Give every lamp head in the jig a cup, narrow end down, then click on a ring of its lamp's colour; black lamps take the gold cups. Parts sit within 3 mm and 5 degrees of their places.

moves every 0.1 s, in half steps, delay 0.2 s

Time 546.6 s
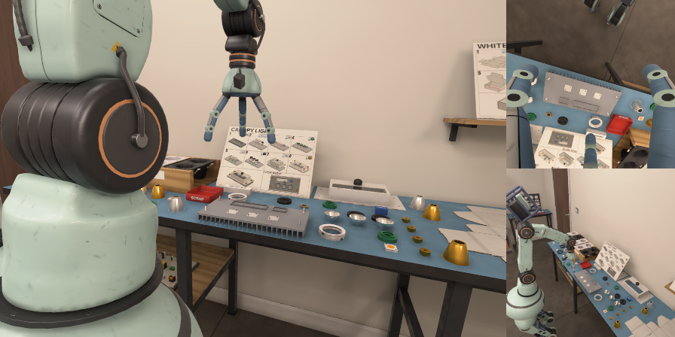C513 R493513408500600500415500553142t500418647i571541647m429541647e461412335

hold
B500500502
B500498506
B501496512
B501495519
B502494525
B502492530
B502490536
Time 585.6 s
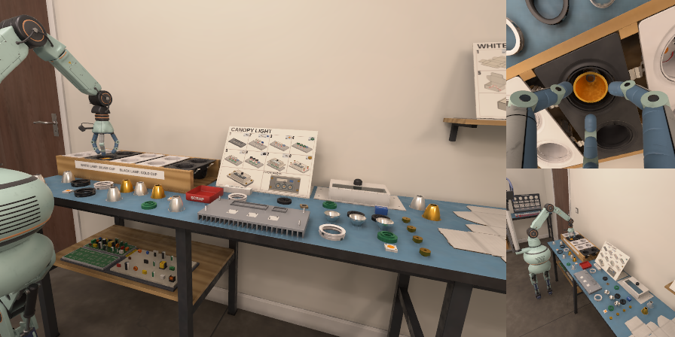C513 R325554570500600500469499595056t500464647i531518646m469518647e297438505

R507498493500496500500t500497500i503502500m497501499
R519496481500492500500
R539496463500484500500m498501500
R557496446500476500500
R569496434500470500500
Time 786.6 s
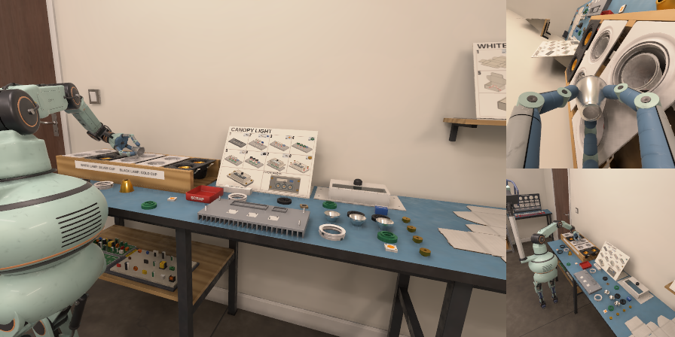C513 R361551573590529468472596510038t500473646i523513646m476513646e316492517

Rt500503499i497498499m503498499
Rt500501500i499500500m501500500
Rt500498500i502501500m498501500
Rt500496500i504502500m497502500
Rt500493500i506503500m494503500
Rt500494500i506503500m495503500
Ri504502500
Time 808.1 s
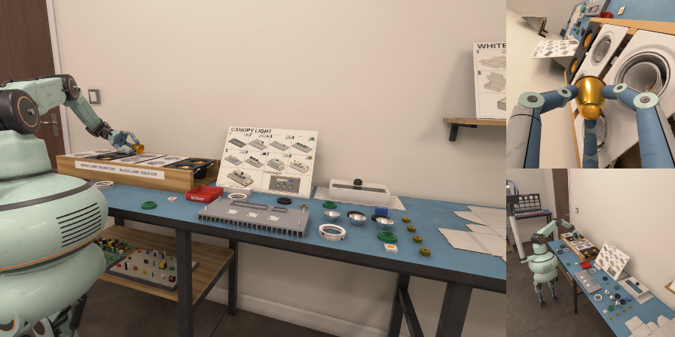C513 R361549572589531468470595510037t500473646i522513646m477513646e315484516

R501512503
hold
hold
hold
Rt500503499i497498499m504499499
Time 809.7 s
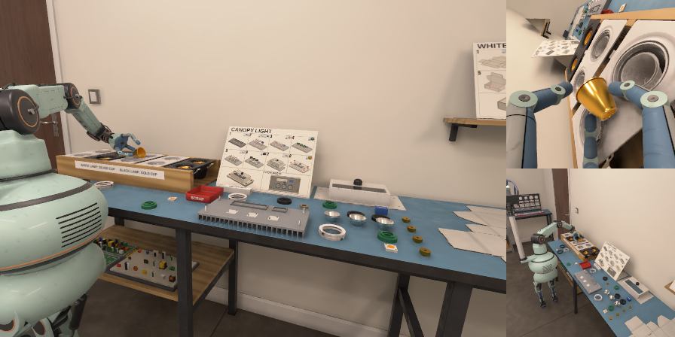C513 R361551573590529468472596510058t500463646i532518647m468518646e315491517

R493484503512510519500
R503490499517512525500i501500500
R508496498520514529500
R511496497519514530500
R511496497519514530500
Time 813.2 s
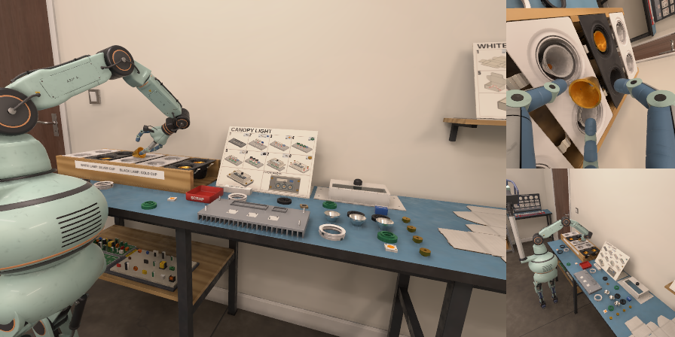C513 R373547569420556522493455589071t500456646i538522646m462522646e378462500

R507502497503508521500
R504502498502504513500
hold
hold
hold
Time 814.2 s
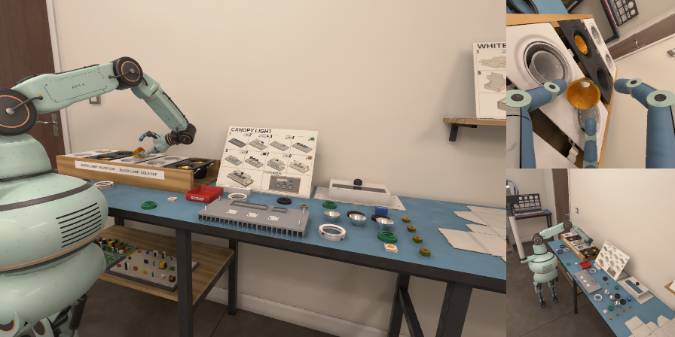C513 R373549569412534532513453587071t500456646i538522646m462522646e384470500

R480516506t500506500i495497500m505497500
R485510505t500512500i490494500m510494500
R493506503t500512500i490494500m510494500
Rt500512500i490494500m510494500
Rt500502500i496498500m501499500
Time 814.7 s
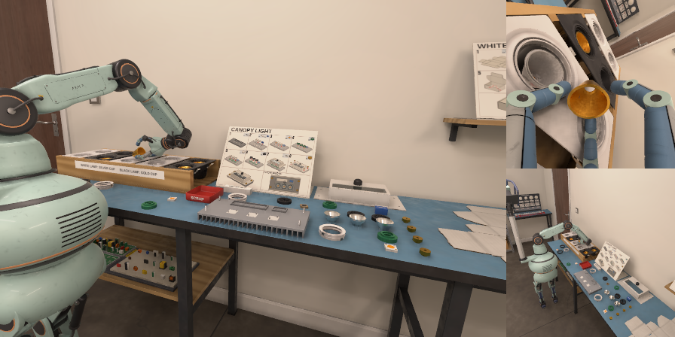C513 R368554571412534533515453587056t500465646i532518647m468518646e382472502

Rt500502499i497499499m504497499
R498500499t500505498i494497497m508494497
hold
R500500500t500508498i493496498m509494497
hold
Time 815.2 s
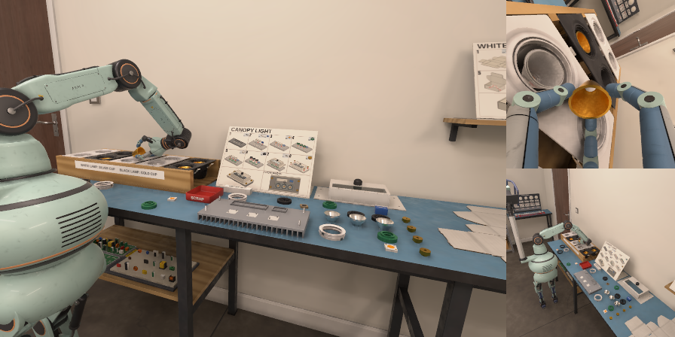C513 R368554571412534533515453587048t500468646i526515646m471517646e382472503

R500494500499500494500
R497488501496500488500m509494497
R494480501493500481500
R494478501489500472500
R492478502488500467500
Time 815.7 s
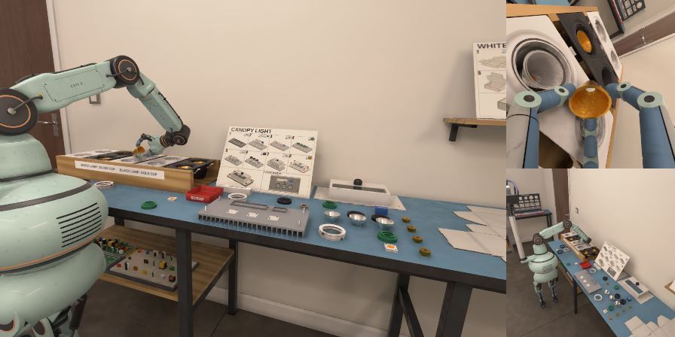C513 R368552571414540533512454588047t500469646i526515646m472517646e380469502

R491480504487500464500
R491484504487500464500
R489486503486500466500
R488486504484500464500
R488488504485500463500
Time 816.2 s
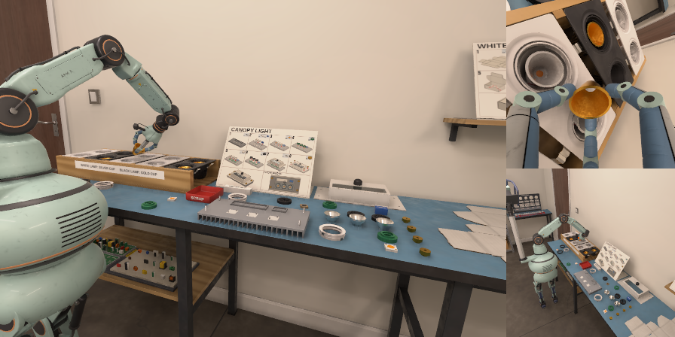C513 R366548571432568526499463593046t500469646i526515646m472516646e370454498

R488492504485500463500
R486496503485500463500
R485498505487500464500
R485500505487500464500
R485502505485500463500
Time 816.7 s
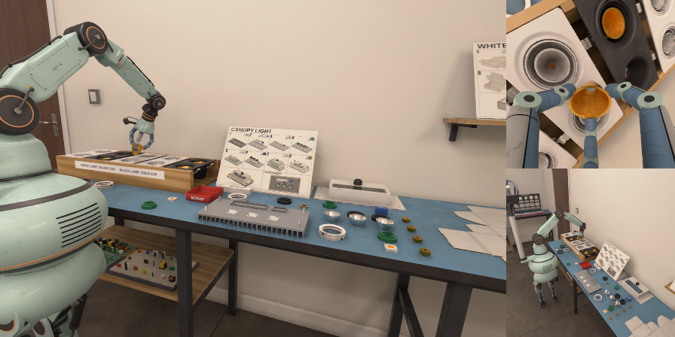C513 R363546572459590516489478597046t500469646i526515646m472516646e356445496

R485502505486500466500
R484502507486500466500
R487502506487500468500
R491502504491500476500m508494498
R496500502495500485500
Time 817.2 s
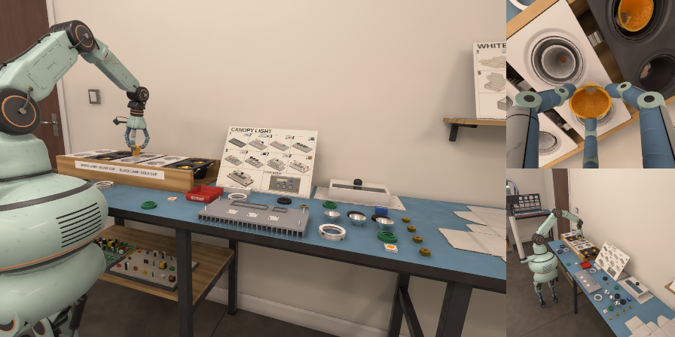C513 R360547574491600504484495599046t500469646i526515646m472516646e345443497

hold
R500500500
hold
hold
R500504500
R500508500
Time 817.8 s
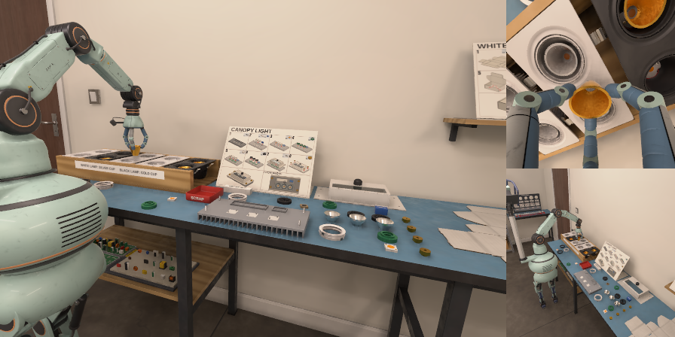C513 R360547574500600500484500599046t500469646i526515646m472516646e341444498

R500510500
R500510500t500505499i495497499m506495498
Rt500502500i498499500m502498500
Rt500499500i501501500m499501500
Rt500497500i503502500m497502500
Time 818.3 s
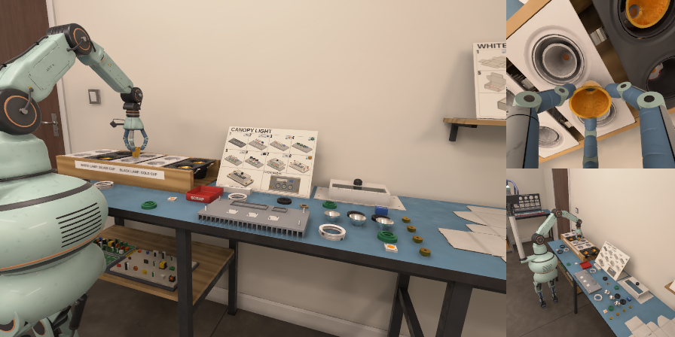C513 R360549574500600500484500599047t500469647i526515646m472516646e341445499

Rt500495500i504502500m496502500
Rt500494500i505503500m495503500
Rm498501500
hold
hold
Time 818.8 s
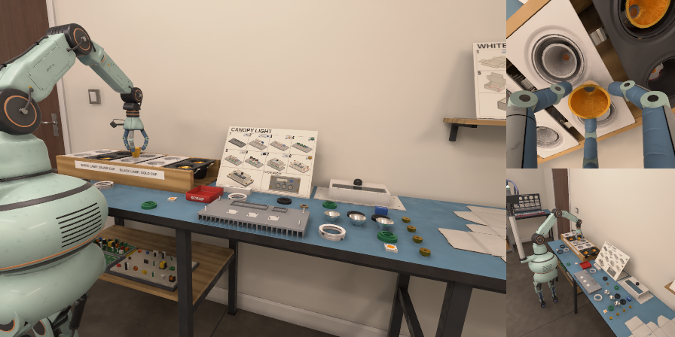C513 R360549574500600500484500599059t500462647i531518647m467519647e341445499

R500494500
R502490501i501500500
R502488501
R501490503
hold
R500498500498500499500
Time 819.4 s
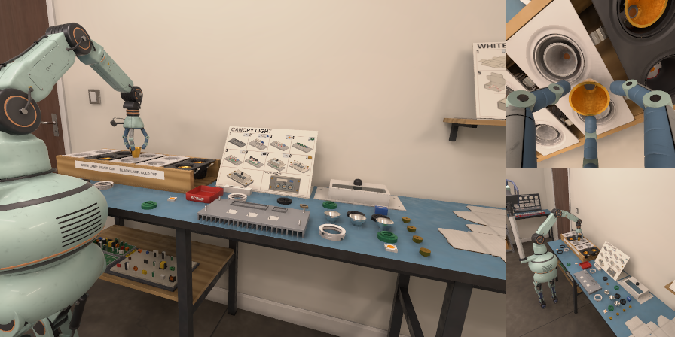C513 R360547574500600500484500599061t500461647i533519646m467519647e341444498

Rt500506500i495497500m505497500
Rt500513500i490494500m510494500
Rt500513500i490494500m510494500
Rt500502499i498499499m503498499
Rt500507497i492496497m509494497
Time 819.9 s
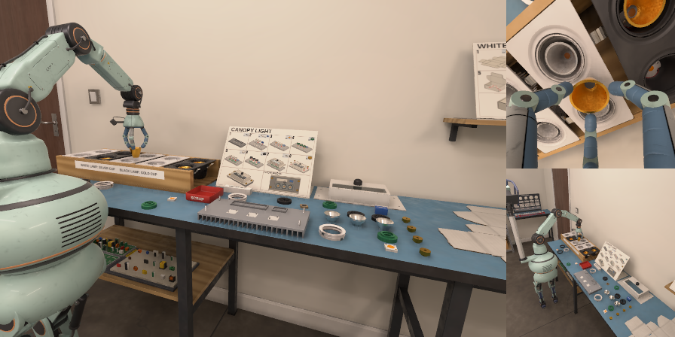C513 R360546574500600500484500599051t500467647i529516647m471517647e341444498

Rt500507498i490495497m510494497
Rt500508498
Rm509495497
hold
hold
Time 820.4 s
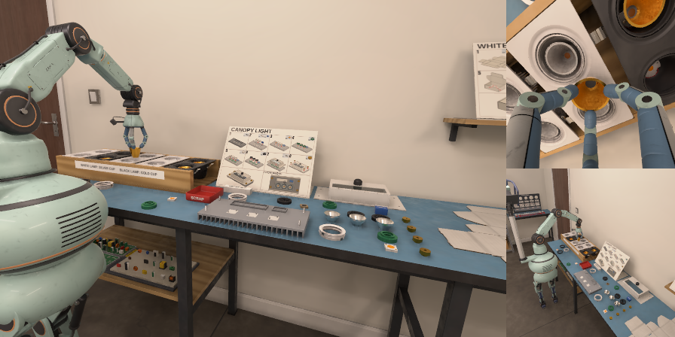C513 R360546574500600500484500599040t500473646i525514646m476514647e341444498

R494498506500498500500
R487494513500492500500
R468488532500484500500
R450486551500474500500
R438490565500468500500
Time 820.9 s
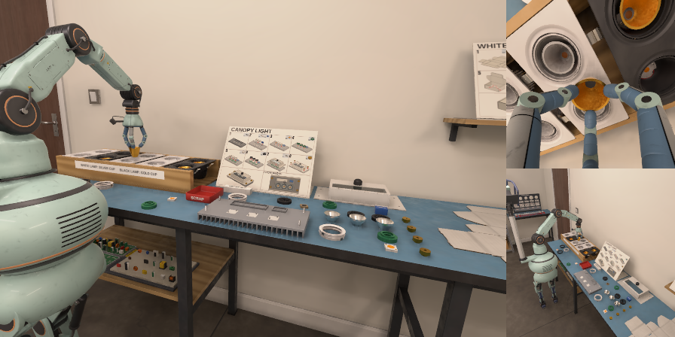C513 R358545577500600500480500598039t500473646i524514647m476514647e340445499

R432496571502466501500
R432500571502464501500
R439506564502468501500
R455524545500478500500
R473538528500486500500
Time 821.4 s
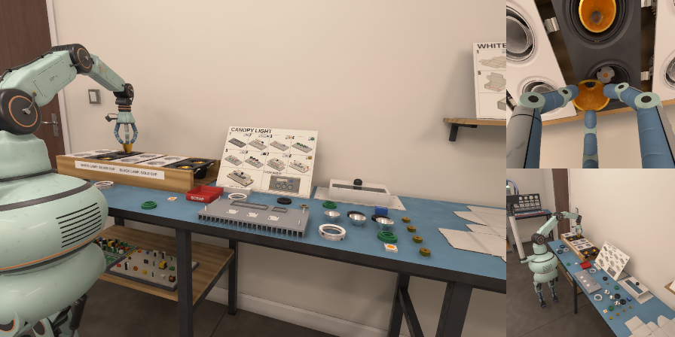C513 R340543594500600500451500587039t500474646i524514647m476514647e334458508

R490536513
R498526503
R500512500502500501500
hold
hold
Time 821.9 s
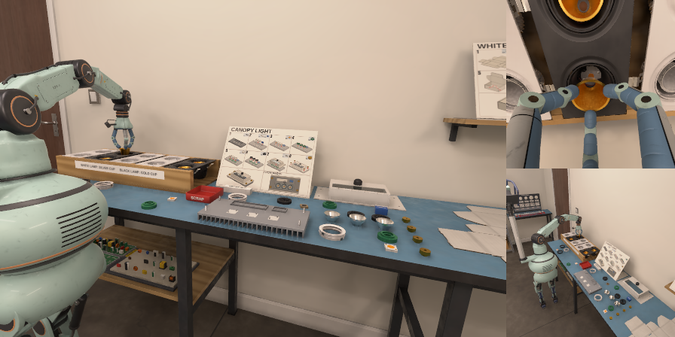C513 R335551599500600500444501583039t500474646i524514647m476514647e332471514

R500508500
R498516499
R498528499
R498534499
R500530500
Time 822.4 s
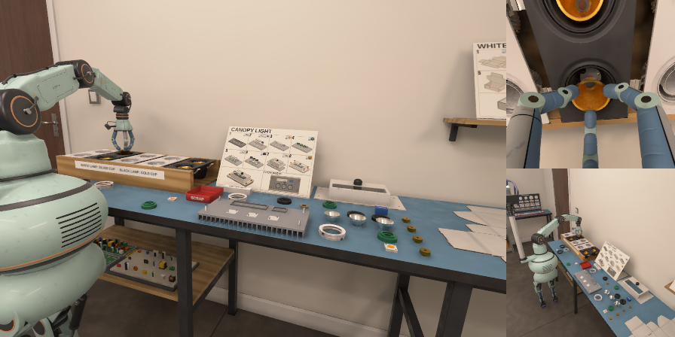C513 R335554599500600500444500583039t500474646i524514647m476514647e332471514

R500520500
R500510500t500504499i494497498m507497498
Rt500499500i498499499m502499499
Rt500497500i502501500m498501500
Rt500497500
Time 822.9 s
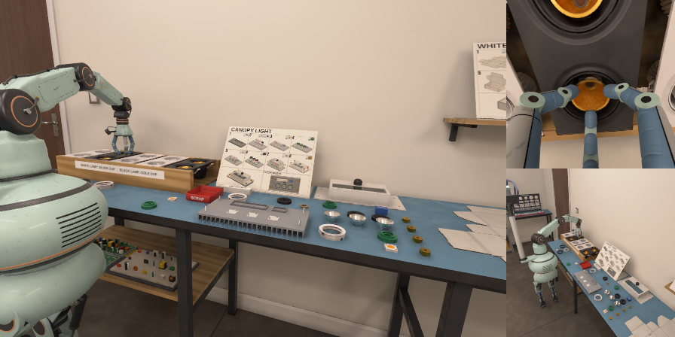C513 R335560599500600500444500583039t500473646i524514647m476514647e332473515

Rt500497500
Rt500499500
hold
R500498500
R500490500m499500500
R500482500t500494500i506503500m494503500
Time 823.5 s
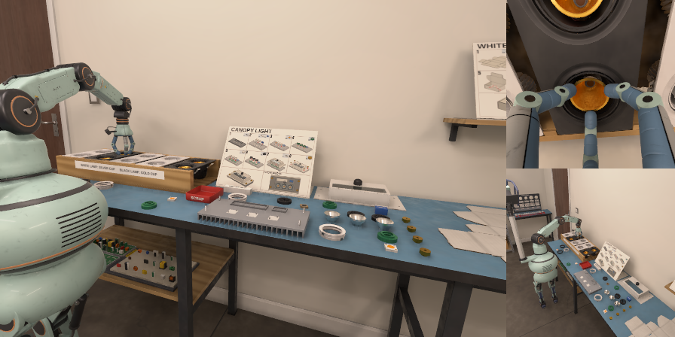C513 R335560599500600500444500583043t500470646i525515647m475515646e332473515

R500474500
R500472500
R500482500
hold
hold
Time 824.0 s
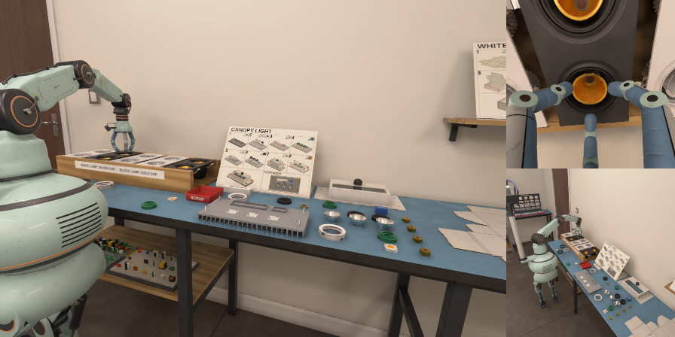C513 R335554599500600500444500583055t500464646i531518647m469517647e332471514

hold
R496498488t500496500i503502500m497502500
R491496473
R484494446500502500500
R478496421
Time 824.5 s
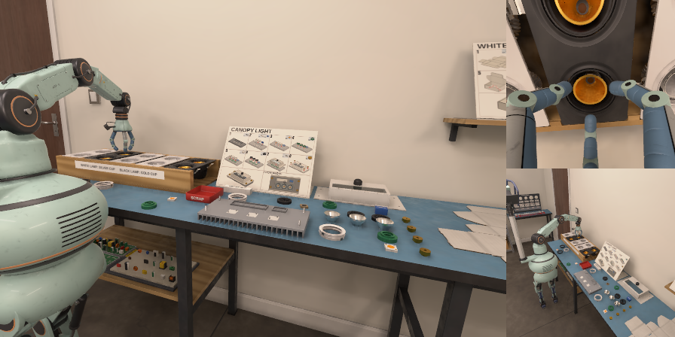C513 R334554598500600500444500583060t500462646i533519647m467519647e332470514

R473496403500502500500
R470498397
R469500394497502501500
R469500394497504501500
R469500394
